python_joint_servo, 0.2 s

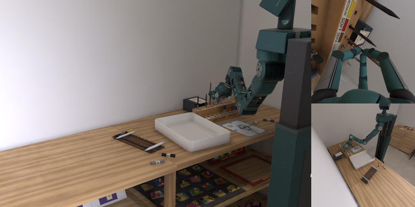R joints 25 38 88 11 -107 -25, 677 -184 144, 88 8 -47, 47 5 88, 4, tips 0 -15 152, 7 4 152, -7 4 152. Torso joints 597. Base. Camera -958 1201 747, 82 -49 -30, -51 -86 0
arm.servo_j([0.434, 0.671, 1.542, 0.190, -1.869, -0.438])
arm.gripper.move(0.004)
arm.move_thumb(0.000, -0.015, 0.152)
arm.move_index(0.007, 0.004, 0.152)
arm.move_middle(-0.007, 0.004, 0.152)
torso.move(0.597)
base.move(0.000, 0.000, 0.000)

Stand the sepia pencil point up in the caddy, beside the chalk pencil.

arm.servo_j([0.435, 0.656, 1.552, 0.196, -1.854, -0.429])
arm.gripper.move(0.002)
arm.move_thumb(0.000, -0.015, 0.153)
arm.move_index(-0.005, -0.003, 0.144)
arm.move_middle(0.006, -0.003, 0.144)
